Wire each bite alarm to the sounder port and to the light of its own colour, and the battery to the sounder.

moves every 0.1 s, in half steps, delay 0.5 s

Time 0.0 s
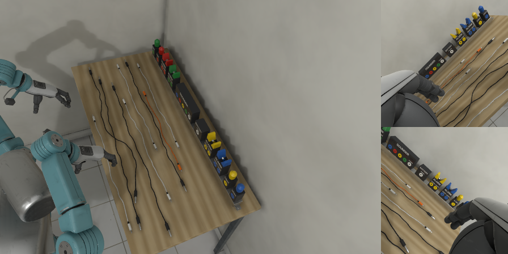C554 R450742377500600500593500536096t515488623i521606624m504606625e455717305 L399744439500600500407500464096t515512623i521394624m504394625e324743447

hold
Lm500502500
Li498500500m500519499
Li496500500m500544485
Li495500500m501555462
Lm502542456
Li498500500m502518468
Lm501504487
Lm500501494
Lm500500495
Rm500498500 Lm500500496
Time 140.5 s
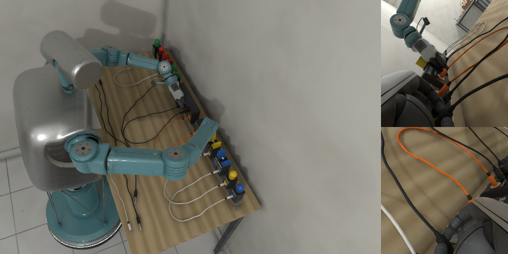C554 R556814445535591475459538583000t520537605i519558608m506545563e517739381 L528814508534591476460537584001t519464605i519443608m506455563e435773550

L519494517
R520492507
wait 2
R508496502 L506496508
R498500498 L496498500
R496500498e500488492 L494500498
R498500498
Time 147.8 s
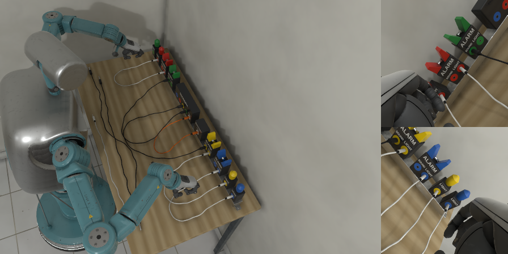C554 R528788374507598480594501534013t518528607i518567608m506544574e461742314 L459788567493598519406500466012t518472606i517434608m506456574e368744567

B465506500
B477503500
B489501500
hold
hold
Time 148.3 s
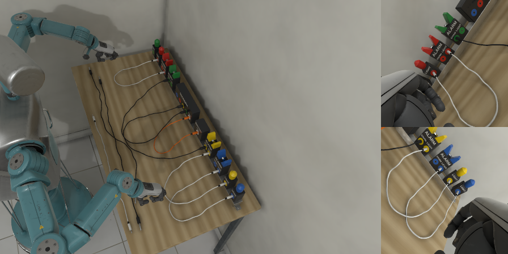C554 R496788365507598480594500534013t518528607i518567608m506544574e429742306 L427788558494598519406500466012t518472606i517434608m506456574e336744558

hold
hold
hold
hold
R500522500 L502522500
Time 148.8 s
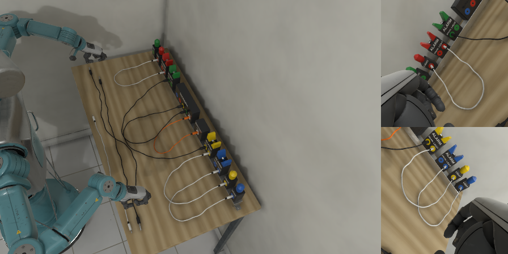C554 R485788362507598480594500534013t518528607i518567608m506544574e418742303 L415788555494598519406500466012t518472606i517434608m506456574e325744555

R500546498 L502546500
R500574496 L502574500
R500590496500502500500 L502592502
R500604498 L502606500500500502500
R500606498 L502606500
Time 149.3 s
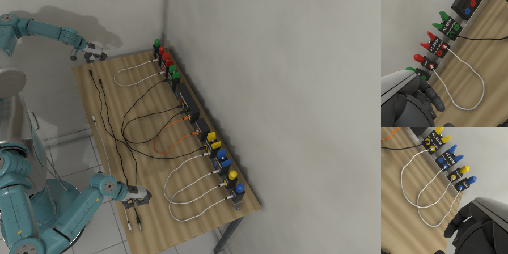C554 R485788362507598480594500534013t518528607i518567608m506544574e418742303 L416788555493598519406500466012t518472606i517434608m506456574e325744556

R498594498 L502594500
R498574498 L500574500
R500550500 L500550500
R500534500t500503500i500497500 L500534500t500498501i500503500
R500524500t500505500i500495500e506510508 L500524500t500495501i501505500
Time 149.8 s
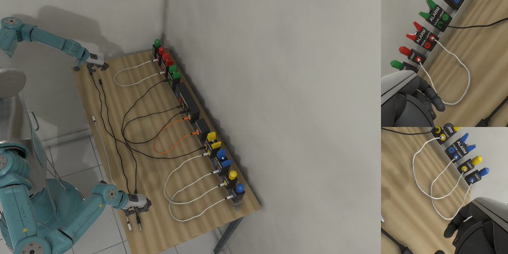C554 R485808361506598480594501533013t518528607i518567608m506544574e420743304 L416808555493598519406500466012t518472606i517434608m506456574e326750555

R500518502i500495500 L498520500i501505500
R500512500i500495500 L500510500t500497500i501505500
Ri500495500 Lt500498499i500505500
Rt501502500i501495500
Ri501495500 Lt500501500i500504501
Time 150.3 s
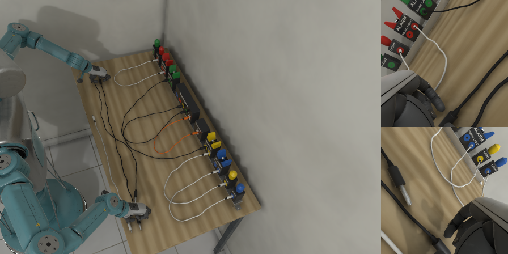C554 R485826361506598480594501533012t518528607i518567608m506544574e425743307 L417826555493598519406499466012t518472606i517434608m506456574e329756554

Rt500500499i500499500 Lt500499499i500502499
R496506496500502500500t500503497i500497498m500500497 Lt501495498i501505498m500500497
Rt501507496i501494497 Lt501492496i501507496
Ri501493497m500500497 Lm500500497
Rt501507497i502492497m500500497 Lt501492497i502507497m500500497
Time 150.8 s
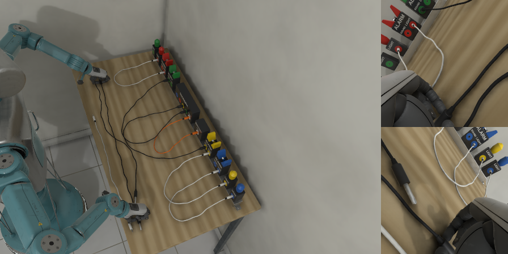C554 R486827362506598480594501533004t517533607i518559608m506544574e426744308 L417828555493598519406500466004t518467606i518441607m506456574e330757554

Ri501492497m500500497 Lm500500497
Rm500500497 Li501508497m500500497
R498500498i501492497m500500497 L498500498m500500497
R500492496m500500497 L498492498
R500484498 L498484500m500500497
